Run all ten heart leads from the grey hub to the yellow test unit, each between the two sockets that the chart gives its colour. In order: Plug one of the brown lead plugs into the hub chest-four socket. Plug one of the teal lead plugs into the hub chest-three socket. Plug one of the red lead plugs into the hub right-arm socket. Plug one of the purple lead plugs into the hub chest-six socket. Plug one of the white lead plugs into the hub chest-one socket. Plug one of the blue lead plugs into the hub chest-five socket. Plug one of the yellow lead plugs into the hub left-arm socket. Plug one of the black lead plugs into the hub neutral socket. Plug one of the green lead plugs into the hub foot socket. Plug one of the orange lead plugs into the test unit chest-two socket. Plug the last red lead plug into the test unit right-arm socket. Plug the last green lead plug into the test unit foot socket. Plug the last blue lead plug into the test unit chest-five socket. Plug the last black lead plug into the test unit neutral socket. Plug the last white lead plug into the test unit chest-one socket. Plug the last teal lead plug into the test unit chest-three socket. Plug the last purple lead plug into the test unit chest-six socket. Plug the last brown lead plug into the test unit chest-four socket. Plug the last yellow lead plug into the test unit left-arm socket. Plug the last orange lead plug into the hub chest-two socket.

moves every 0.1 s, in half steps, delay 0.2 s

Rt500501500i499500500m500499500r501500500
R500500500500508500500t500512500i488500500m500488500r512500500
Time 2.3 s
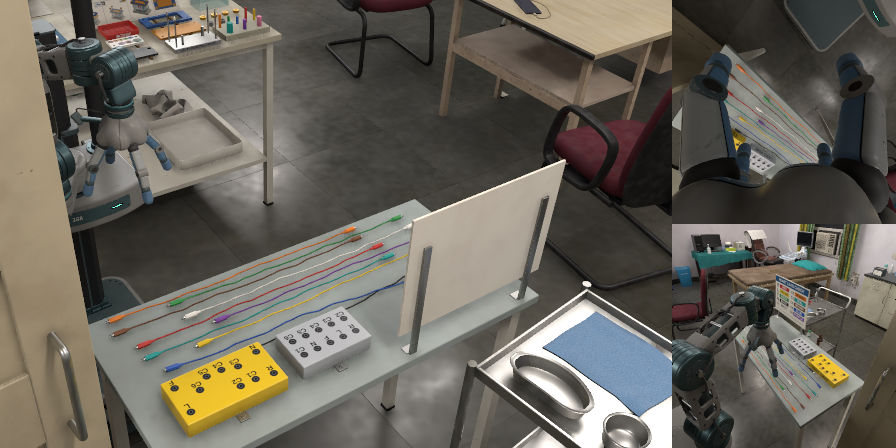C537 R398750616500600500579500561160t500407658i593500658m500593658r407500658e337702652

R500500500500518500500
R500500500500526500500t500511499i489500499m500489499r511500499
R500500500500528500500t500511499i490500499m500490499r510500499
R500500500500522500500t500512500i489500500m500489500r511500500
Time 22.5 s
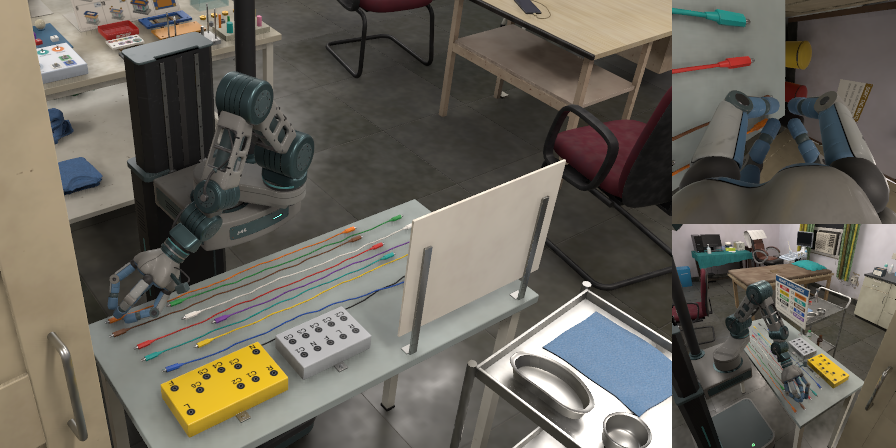C537 R398807572437563455423446532026t500477657i522500658m500522657r478500657e461704627

R512500521
hold
hold
hold
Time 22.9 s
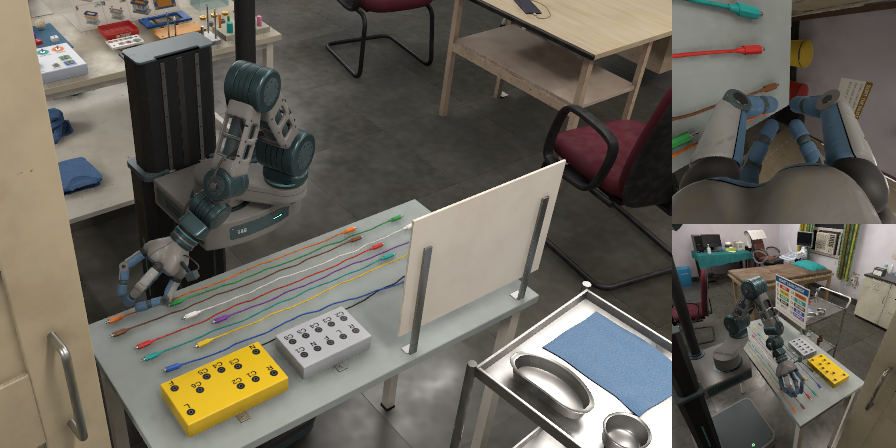C537 R402805579437564456422446531029t500476657i524500658m500524657r476500657e465701634

hold
R493510488
R484520476
R477534464
R477542462499502498500
R483542472
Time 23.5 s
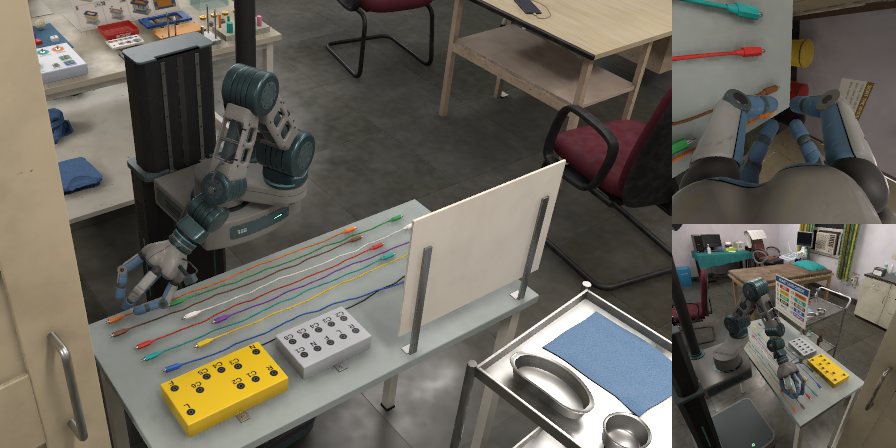C537 R401807576437564456422446532029t500476657i524500658m500524657r476500657e463702630

R492534484
R497522497
R500514500t500505500i495500500m500495500r505500500
R500508500
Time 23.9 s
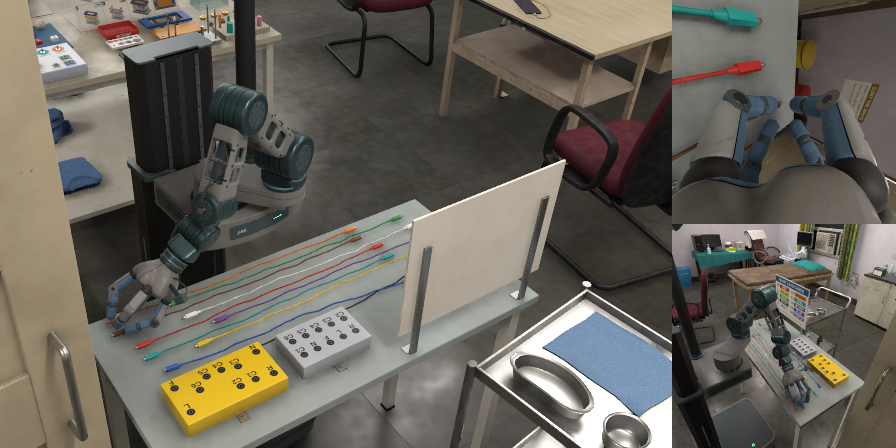C537 R397815570437565456422446532029t500476657i524500658m500524657r476500657e458709621

R500508500t500505500i495500500m500495500r505500500
R500506500t500504500i495500500m500495500r505500500
R500504500t500503499i495500498m500496498r504500498
R500504500t500504499i495500498m500495498r505500498
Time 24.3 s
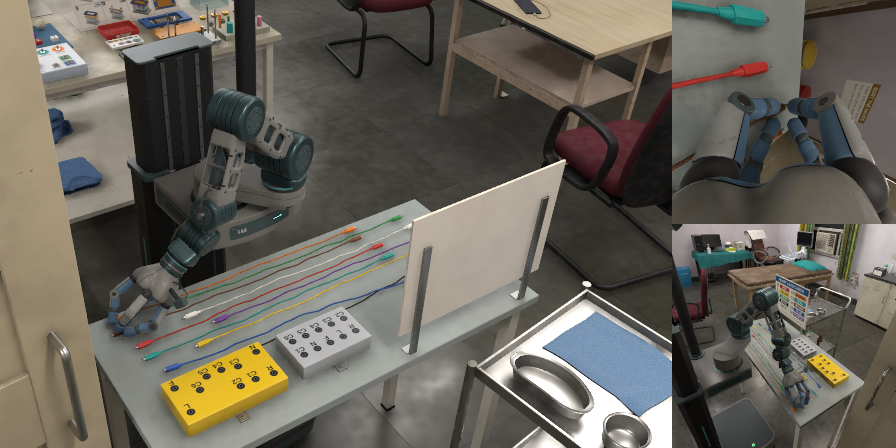C537 R397818570437564456422446532020t500481658i519500658m500520657r480500658e457710619

Ri496500498m500496498r505500498
R500504500t500503499
hold
R500506500
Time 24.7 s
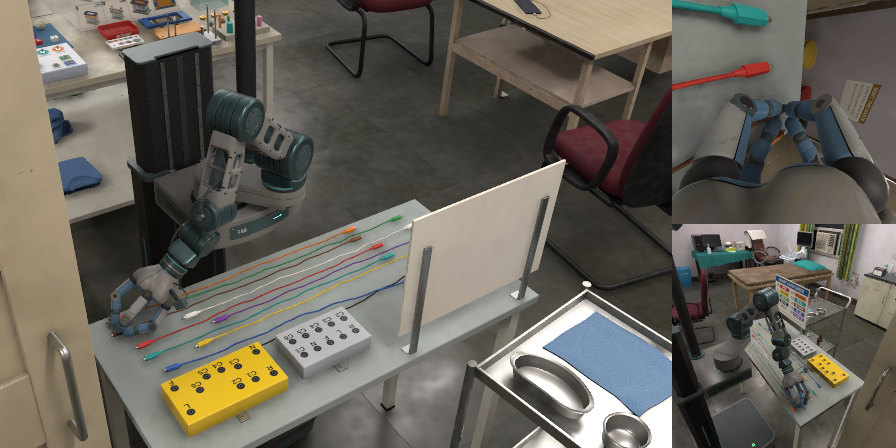C537 R397818570437564456422446532012t500483657i514500656m500515656r483500657e457711619

hold
R500502500
R500498500
R500490500
R500482500
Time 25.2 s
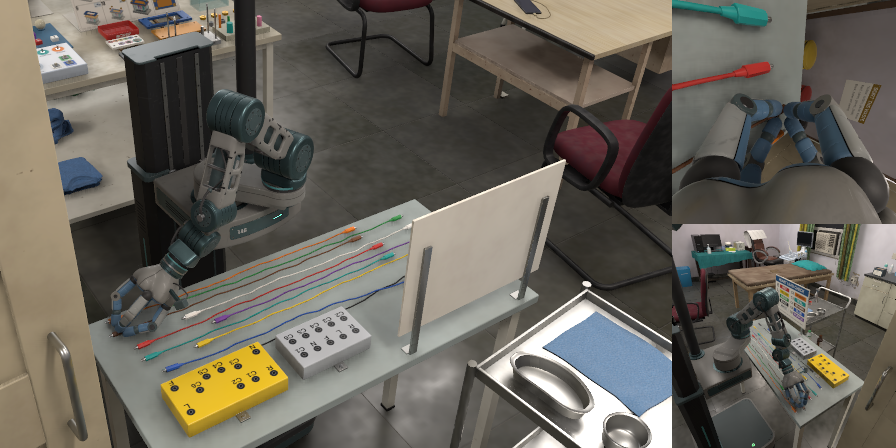C537 R397818570437564456422446532011t500483657i513500656m500514655r483500657e457711619

R500470500
R500466500t500501499i499500500r502500499
R500476500
R500490500t500499501i501500501m500502501r499500501
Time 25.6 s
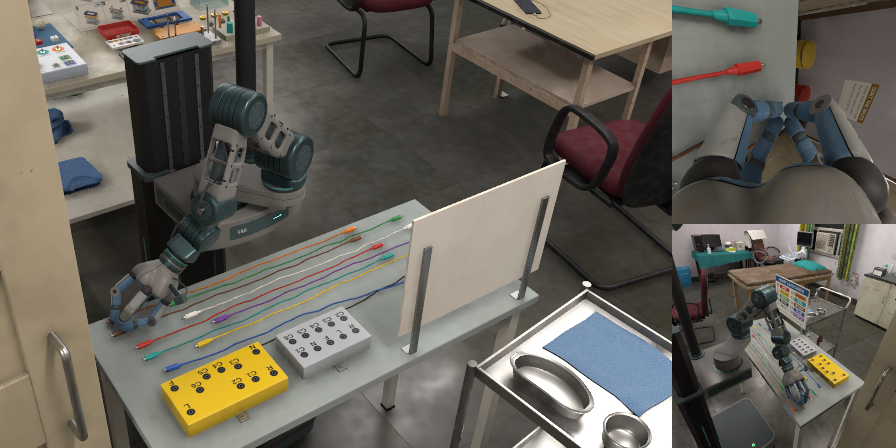C537 R397814570437564456422446532009t500485656i513500656m500514655r486500656e458708621

Rt500501500i499500500m500499500r501500500
Rt500501500m500499500
Rt500499501i503500502m500502502r498500502
R502488506t500490501i512500502m500511502r489500502
R511466517497498503500r489500501
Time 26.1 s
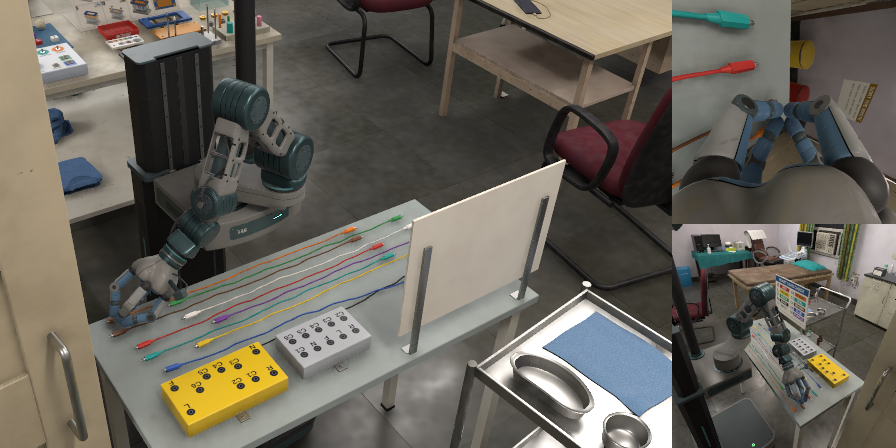C537 R397811570437565456422446532008t500486656i512500656m500514656r487500656e460706623

R520460531i508500500
R525476542501500502500m500503500
R523492536504502499500
R512500521
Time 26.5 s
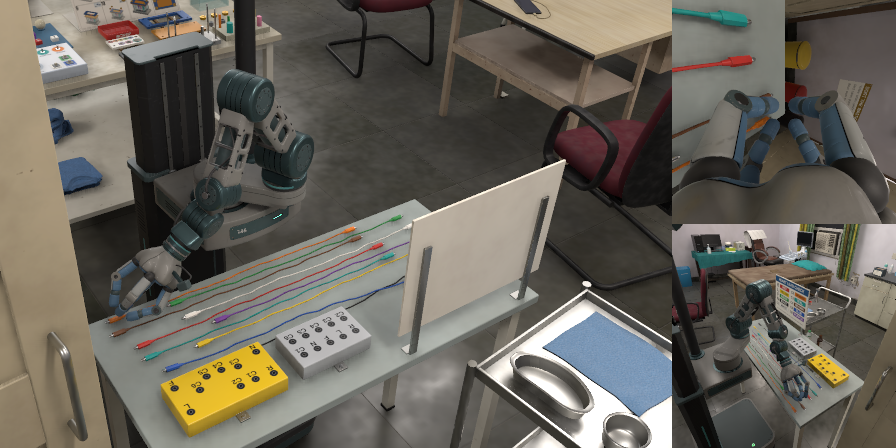C537 R399806574437563455422446532027t500477657i523500658m500523658r477500657e463703629

hold
R500500500
R500500500
hold
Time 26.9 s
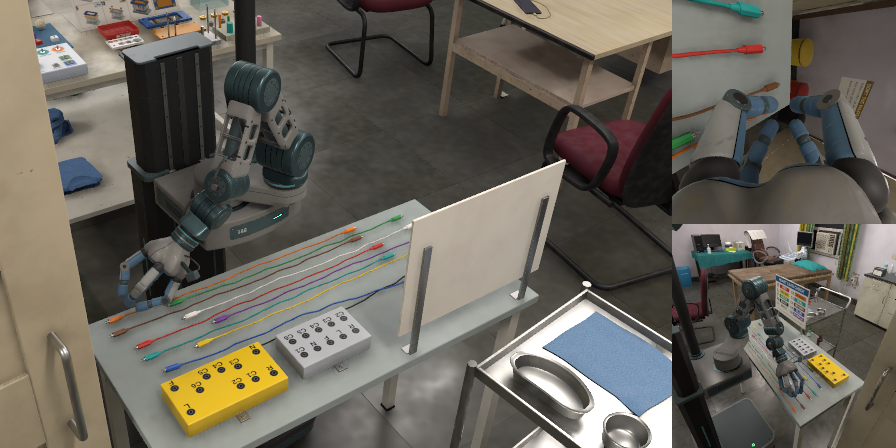C537 R402805579437564456422446532029t500476657i524500657m500524657r476500657e465701633

R500500500
hold
hold
R491508487
R483518472502500499500
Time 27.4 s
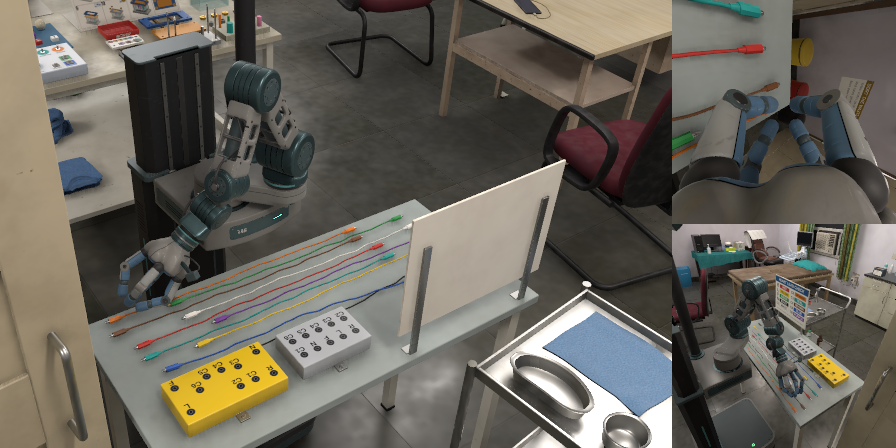C537 R402805579437564456422446532029t500476657i524500657m500524657r476500657e465701633

R477534464
R477542462
R483542472e477536462
R490534485
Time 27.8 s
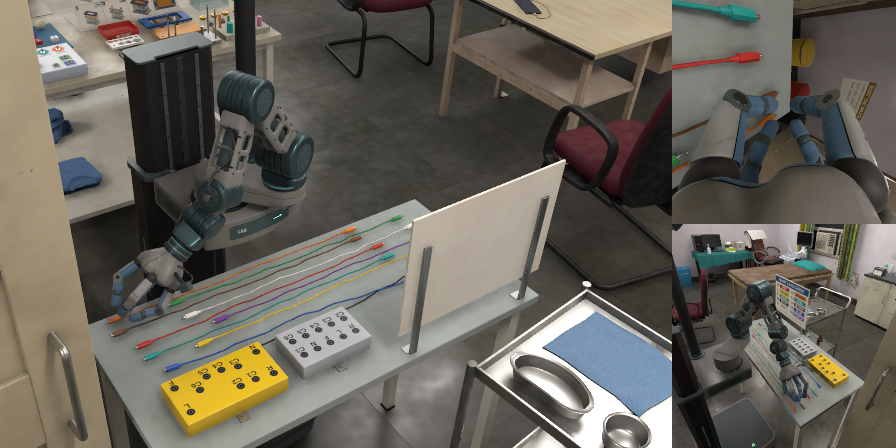C537 R399810573437565457422446532029t500476657i524500657m500524657r476500657e462704627

R497522497
R499514498t500504500i495500500m500495500r505500500
R501508497
R500504500t500505500i495500500m500495500
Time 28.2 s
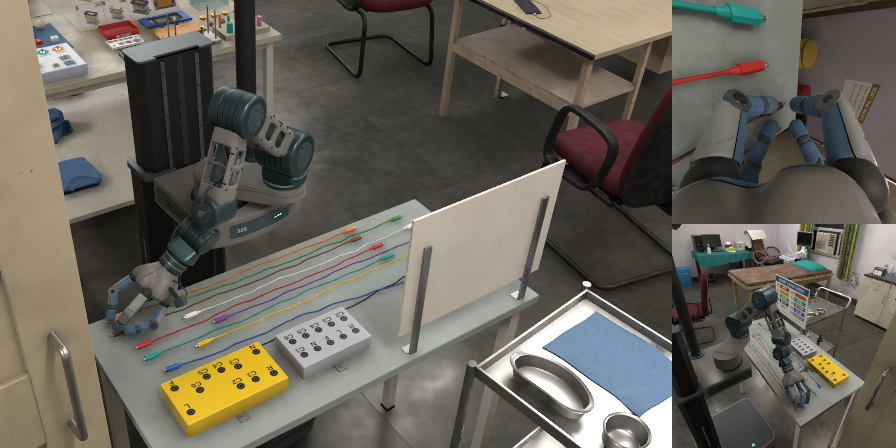C537 R397817570437565457422446532028t500476657i524500657m500524657r476500657e458710621

R500504500t500505500i495500500m500495500r505500500
R500504500t500502500i497500499m500497499r503500499
Rt500503499i495500498m500495498r505500498
R500502500t500503499i495500498m500495498r505500498
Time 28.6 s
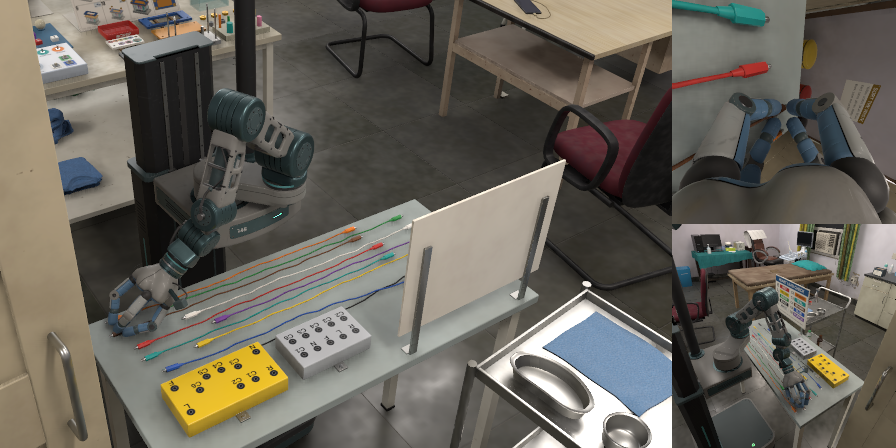C537 R397818570437565457422446532016t500482657i517500657m500518658r482500657e458711620

R500504500
hold
Rt500502499r504500499
hold
hold
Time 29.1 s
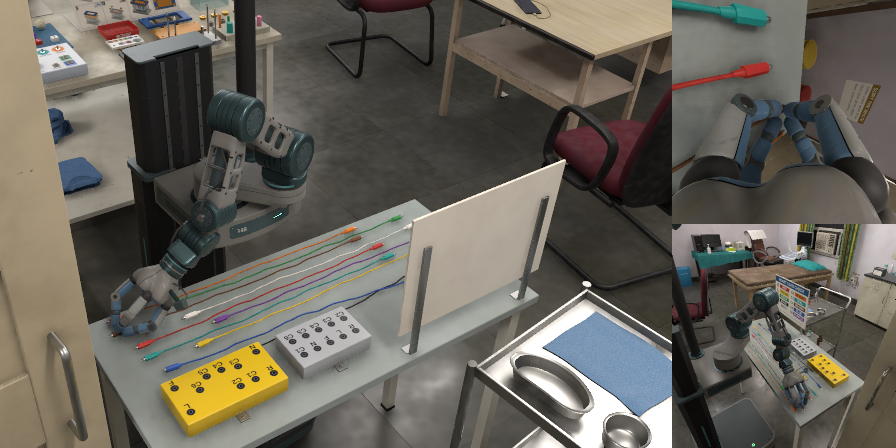C537 R397818570437565457422446532010t500484657i513500655m500513656r484500657e458711619

R500496500
R500488500
R500480500
R500470500m500499500
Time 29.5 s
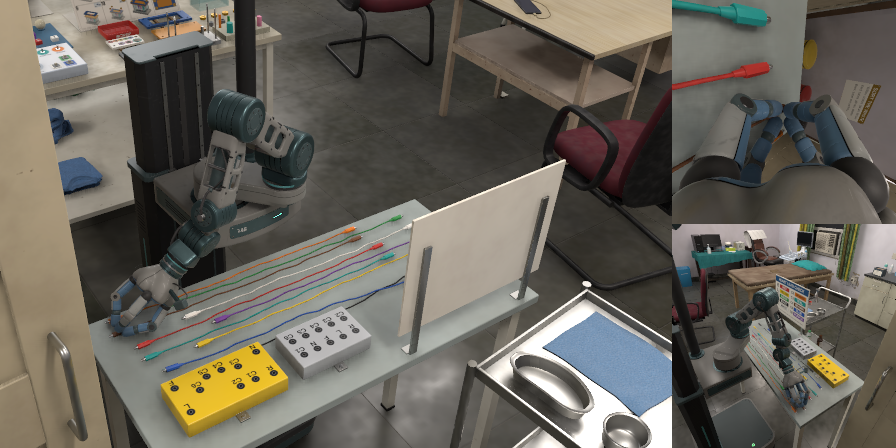C537 R397818570437565457422446532010t500484657i513500655m500513656r484500657e458711620

R500466500t500499501i503500502m500503502r497500501
R500476500
hold
Rr499500501
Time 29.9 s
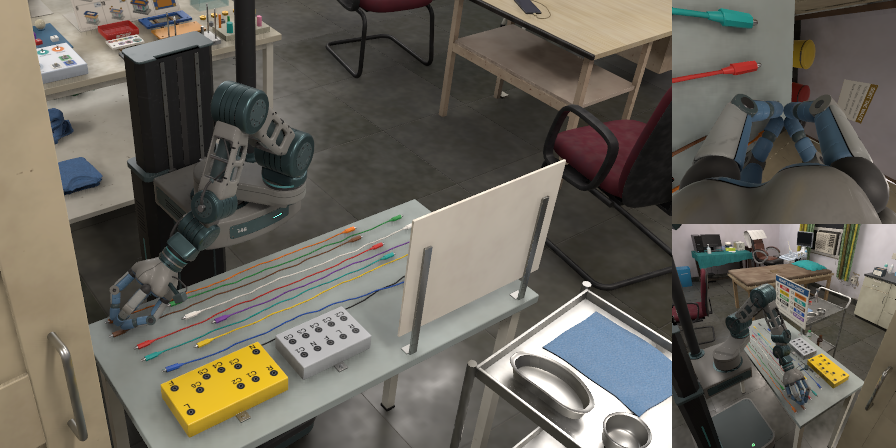C537 R397812570437565457422446532009t500485656i513500656m500513656r486500656e459707623

hold
Ri501500500
R503486507498500501500t500492500i509500500m500509500r492500500
R512464519494498502500
R520460531m500507500
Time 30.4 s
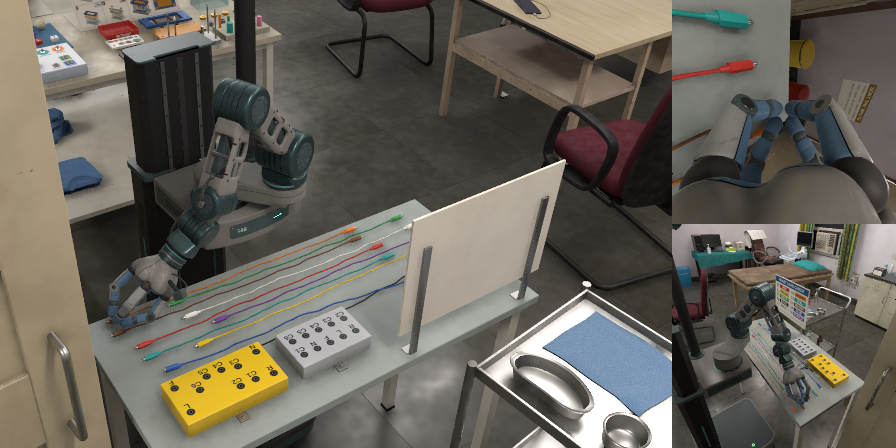C537 R397811570437565457422446532012t500484657i515500657m500515657r484500657e460706624

R525478542500500500500
R523496536504502499500
R512500521
R505500507
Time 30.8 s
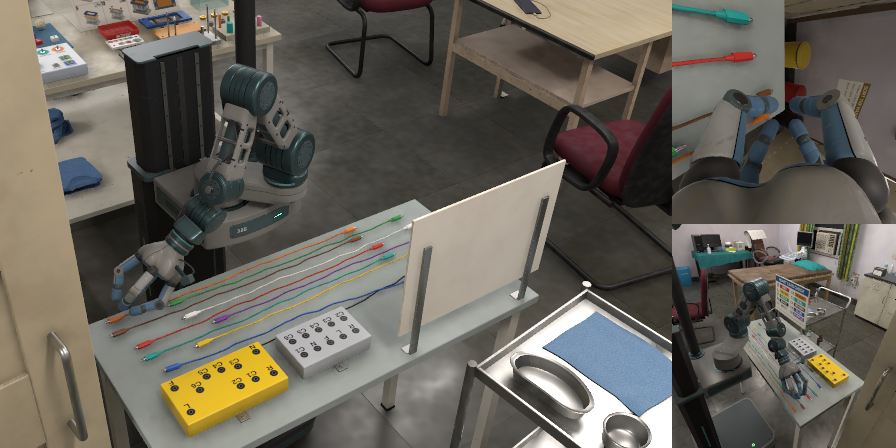C537 R401805576437563455422446532028t500476657i524500657m500524658r476500657e464701632

hold
R500500500
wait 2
R491510488
R484520474
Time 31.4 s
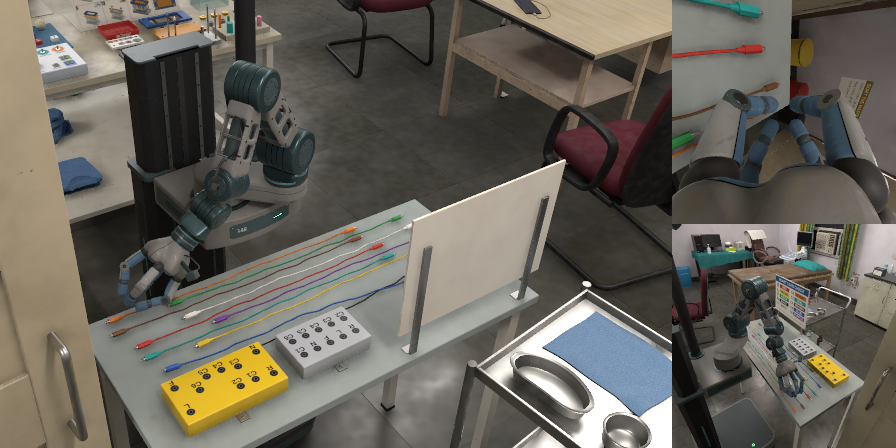C537 R402805579437564456422446532029t500476657i524500657m500524658r476500657e465701633

R477534462
R477542462
R481544473
R490536485
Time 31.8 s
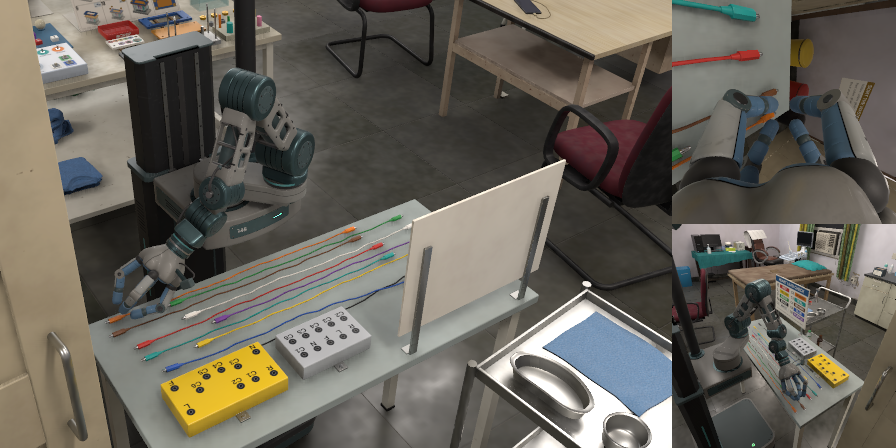C537 R399809574437564456422446532029t500476657i524500657m500524658r476500657e462704627

R498524494
R499512498t500505500i495500500m500495500r505500500
R500508500
R500508500t500505500m500495500r505500500
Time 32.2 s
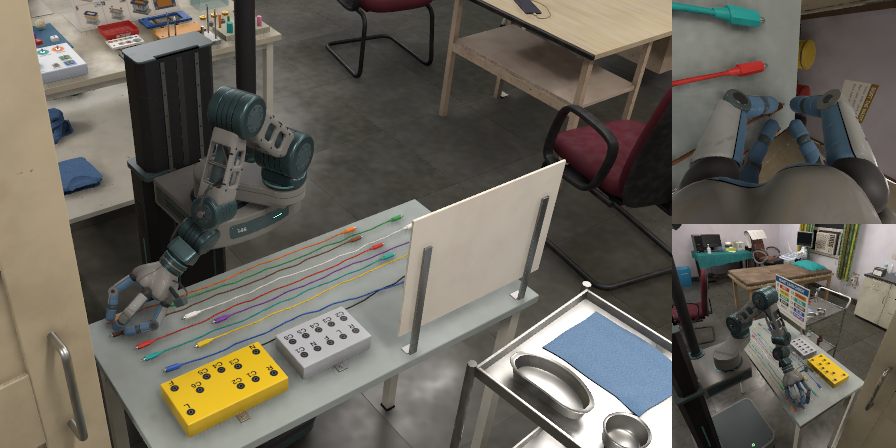C537 R397816570437564456422446532029t500476657i524500657m500524658r476500657e458710620

R500508500502500499500t500504500i495500500m500495500r505500500
R500506500t500502499i496500498m500496498r504500498
Rt500502499i496500498m500496498r504500498
R500506500m500497498
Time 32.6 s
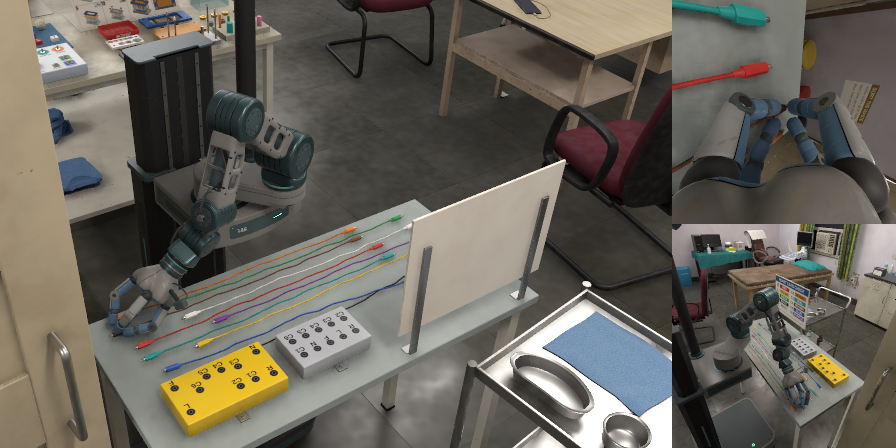C537 R397818570437564456422446532017t500482657i519500657m500518658r481500657e457711619

Rt500503499i498500499m500497499r504500498
R501506502r504500499
R501508502
hold
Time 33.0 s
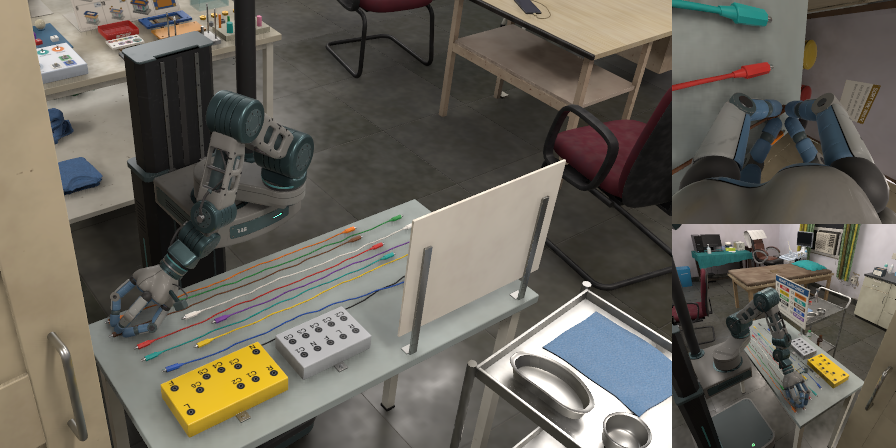C537 R397818570437564456422446532012t500483657i515500655m500514655r483500657e457711618

R500506500
R500502500
R500492500
R500482500
R500470500
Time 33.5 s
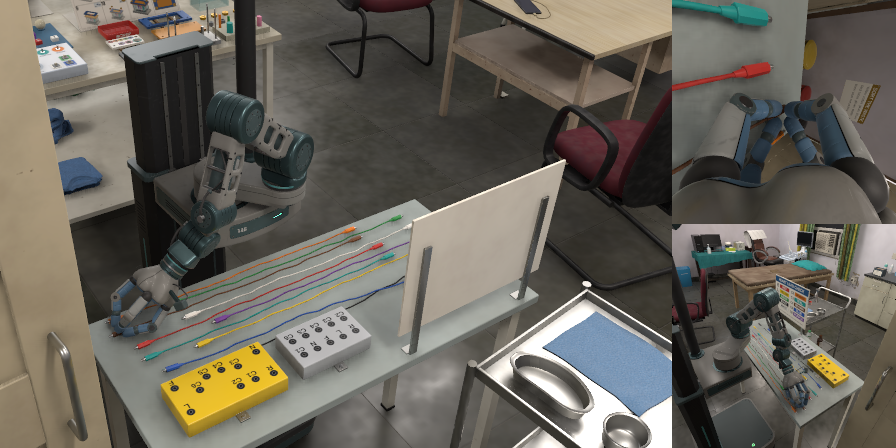C537 R397818570437564456422446532011t500483657i514500655m500513655r483500657e457711618

R500466500
R500476500
Rt500499501i502500502m500503502r498500501
Rt500500501i500500501m500500501r501500499
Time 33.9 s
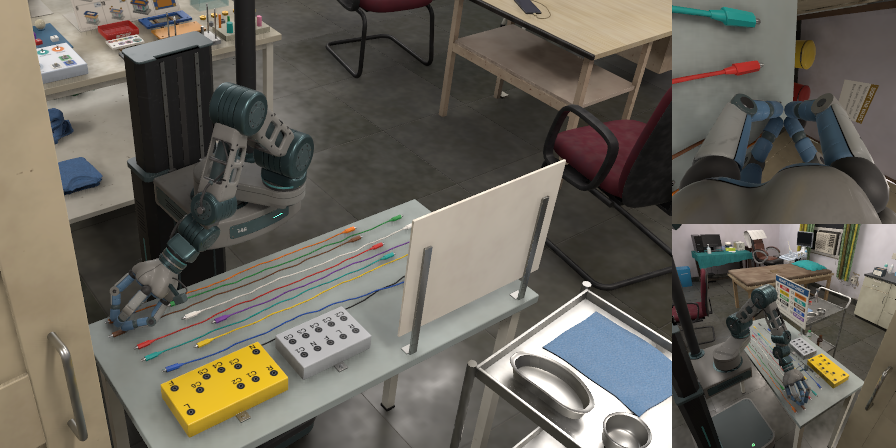C537 R397813570437565456422446532008t500485656i514500655m500513655r486500656e459707622

Rt500501500i499500500m500499500
Rt500499501i502500501m500502501r498500501
R503486507498500501500t500491501i509500501m500511501r490500502
R511462517494498502500
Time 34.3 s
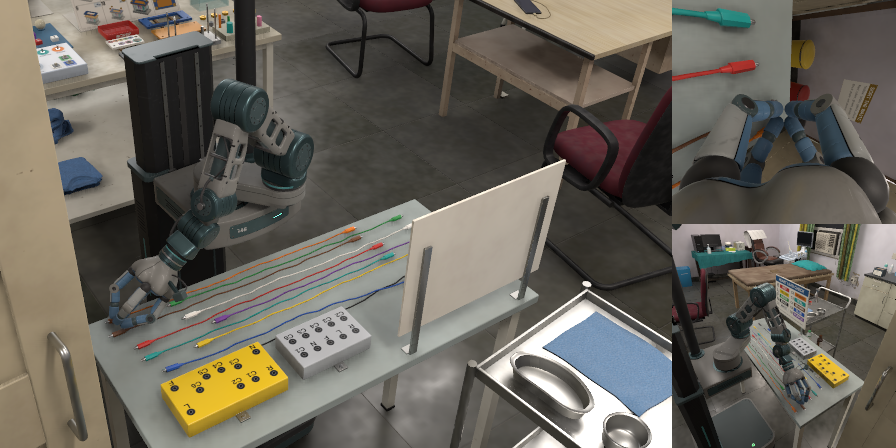C537 R397812570437565456422446532009t500485657i515500656m500513656r486500655e459707623

R519458531
R525474542500500500500m500503500
R523492536504502499500e521490537
R514498520e514496518
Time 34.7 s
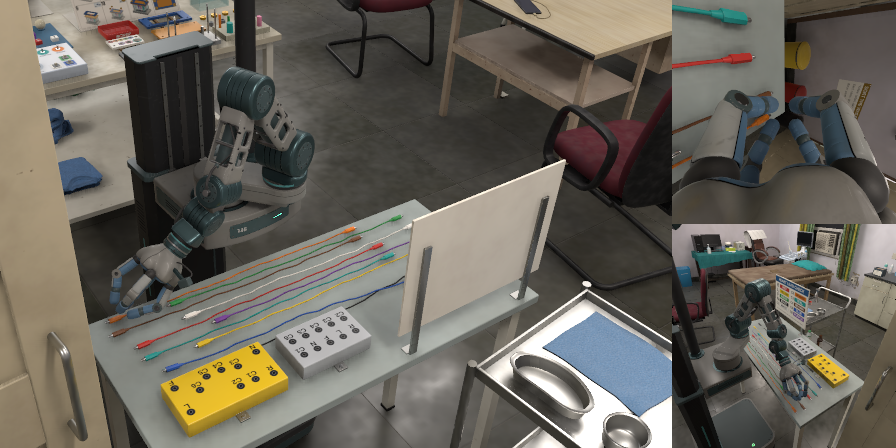C537 R400806575437563454422446532028t500477658i523500657m500524657r477500657e462702629

R505500509e505496507
hold
hold
hold
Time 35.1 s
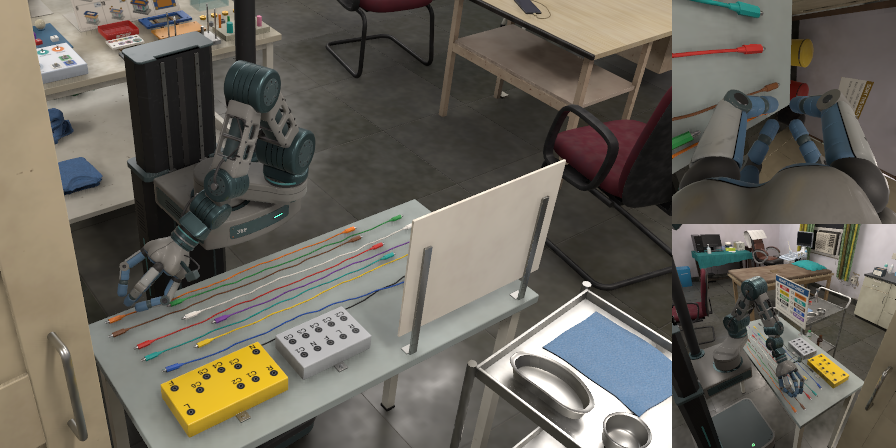C537 R402805579437564456422446532029t500476658i524500657m500524657r476500657e465701633

hold
hold
R491508488
R484518474
R477532462
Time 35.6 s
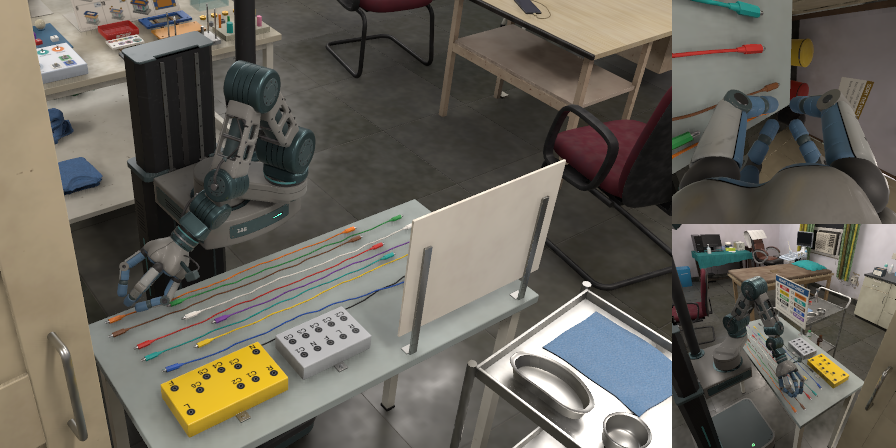C537 R402805579437564456422446532029t500476658i524500657m500524657r476500657e465701633

R474542461
R480542471502498499500
R492536484
R498522494
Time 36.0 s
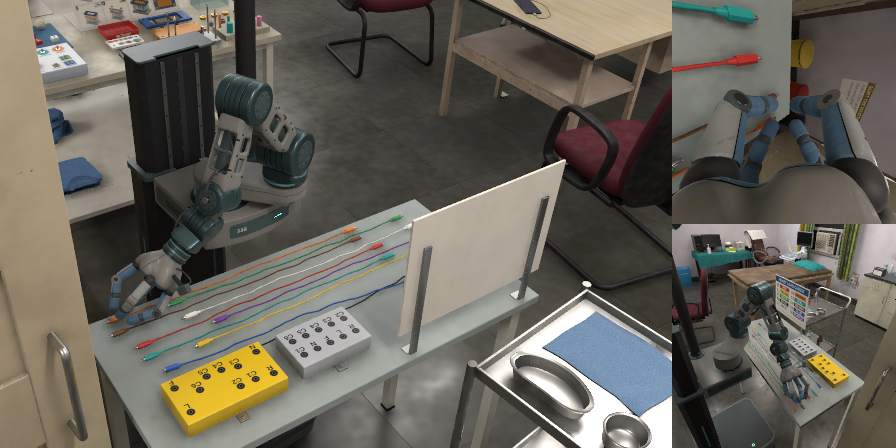C537 R398811572437564456422446532029t500476658i524500657m500524657r476500657e460706625

R500512500t500506500i495500500m500496500r505500500
R500508500
R498506501t500506500m500496500r505500500
R500506500i495500500m500495500r505500500
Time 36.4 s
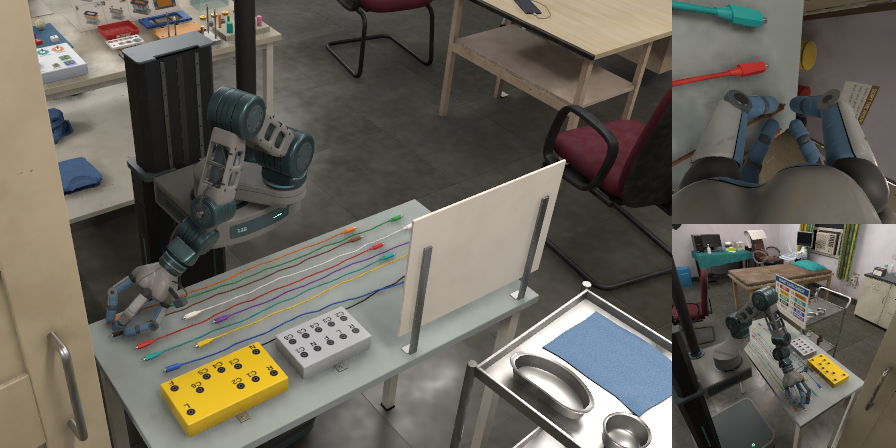C537 R397817570438565456422446531027t500477658i523500657m500523657r477500658e458710620

Ri499500500m500498500r501500500
R500504500t500504498i495500498m500496498r505500498
R500504500m500496498r505500498
R500504500
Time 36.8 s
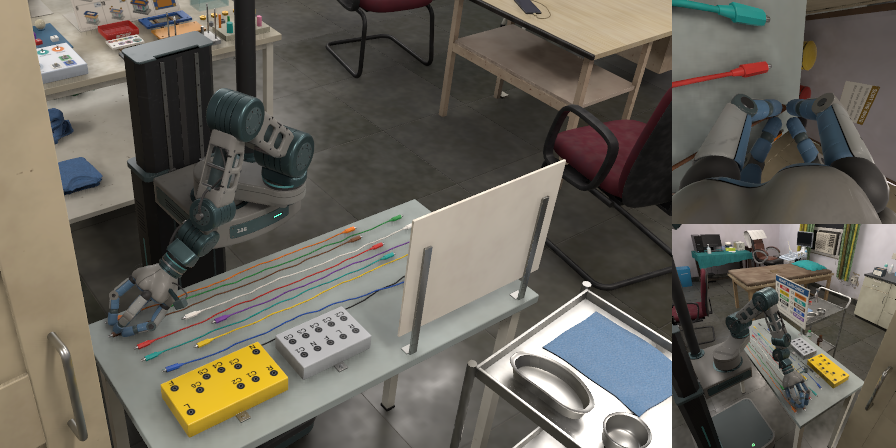C537 R397818570438564456422446531016t500483658i517500657m500518657r482500658e457711620

R500504500t500503499
R500506500
hold
R500502500
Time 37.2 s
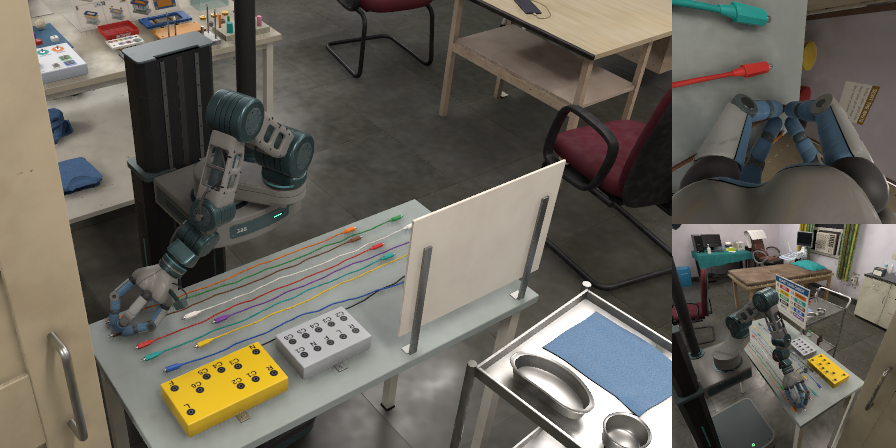C537 R396818570437564456422446531011t500485657i514500656m500515655r483500657e457711619

R500498500
R500490500
R500482500
R500470500
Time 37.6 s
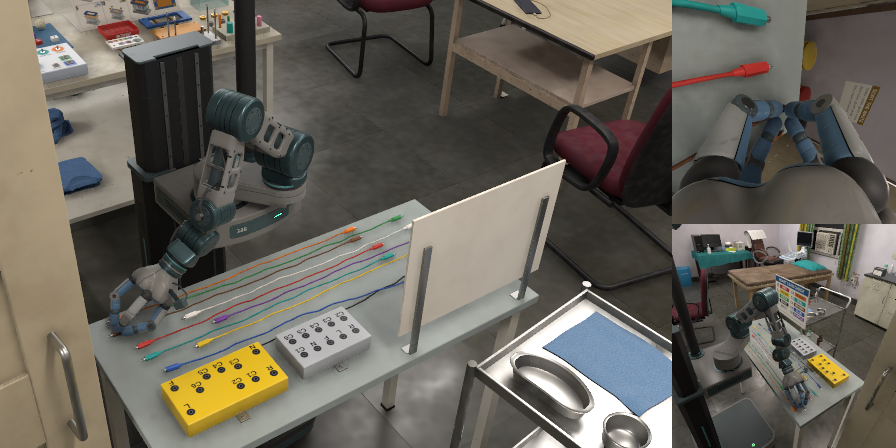C537 R397818570438565456422446531010t500485657i514500656m500514655r484500657e457711620

R500464500t500497501i502500502m500502502r498500501
R500476500
Rm500501502
hold
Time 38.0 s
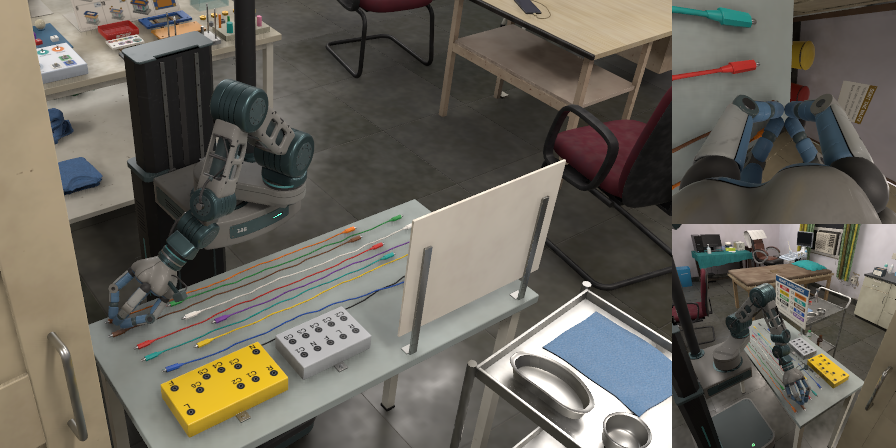C537 R397812570438564456422446531011t500486657i515500656m500515656r486500656e459707623

hold
hold
R500496500498500501500t500492500i508500500m500508500r491500500
R500494500
R500504500
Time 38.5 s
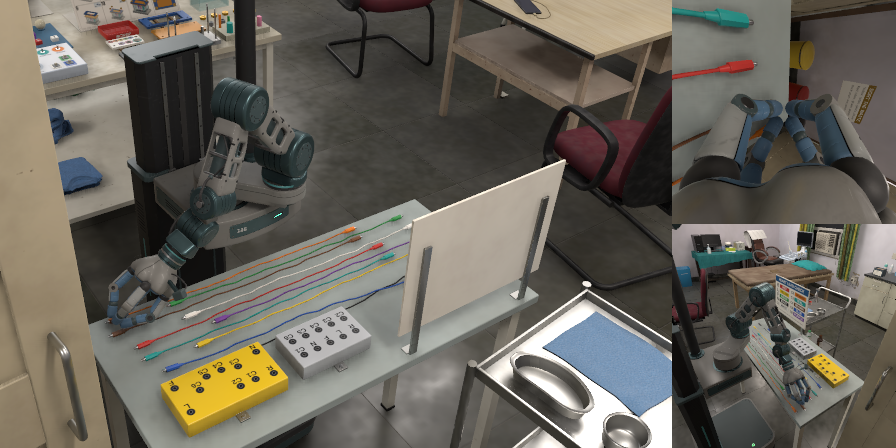C537 R397811570438564456422446531013t500484657i516500657m500516658r484500657e459706624

R500516500
R499522498
R500518500
R501516502
